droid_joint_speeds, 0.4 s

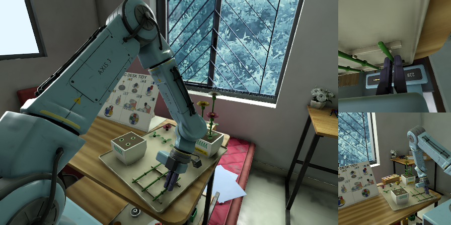R joints -12 51 -29 121 14 57 138, 390 -58 804, -49 10 -87, -21 -98 0, 5. Torso joints 513. Camera 42 -266 1232, 79 47 -40, 52 -86 0

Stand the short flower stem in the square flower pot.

[0.11, -0.23, 0.23, -0.06, -0.40, 0.30, -0.44, 0.98, -0.001]
